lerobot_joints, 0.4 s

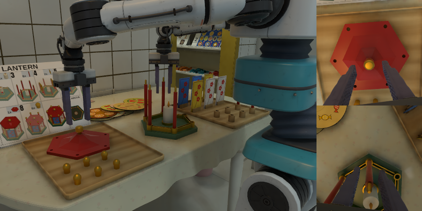R joints 88 11 -98 67 -88 81 -80, 543 -51 141, 0 0 -100, -71 -71 0, 40. L joints 78 45 -88 66 84 -81 22, 561 353 102, 0 0 -100, 0 -100 0, 56. Torso joints 393. Base. Camera -203 745 391, 67 -69 -28, -71 -70 1
{"right_j1.pos": 88.0, "right_j2.pos": 11.4, "right_j3.pos": -98.3, "right_j4.pos": 66.7, "right_j5.pos": -88.4, "right_j6.pos": 81.3, "right_j7.pos": -79.7, "right_grip.pos": 31, "left_j1.pos": 77.9, "left_j2.pos": 44.6, "left_j3.pos": -87.6, "left_j4.pos": 66.2, "left_j5.pos": 84.5, "left_j6.pos": -81.2, "left_j7.pos": 22.1, "left_grip.pos": 44, "t1.pos": 393.4, "forward.pos": 0.0, "left.pos": 0.0, "turn_left.pos": 0.0}

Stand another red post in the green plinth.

{"right_j1.pos": 94.1, "right_j2.pos": 12.0, "right_j3.pos": -94.9, "right_j4.pos": 67.6, "right_j5.pos": -84.7, "right_j6.pos": 87.9, "right_j7.pos": -79.6, "right_grip.pos": 31, "left_j1.pos": 77.9, "left_j2.pos": 44.6, "left_j3.pos": -87.6, "left_j4.pos": 66.2, "left_j5.pos": 84.5, "left_j6.pos": -81.2, "left_j7.pos": 22.1, "left_grip.pos": 44, "t1.pos": 393.3, "forward.pos": 0.0, "left.pos": 0.0, "turn_left.pos": 0.0}
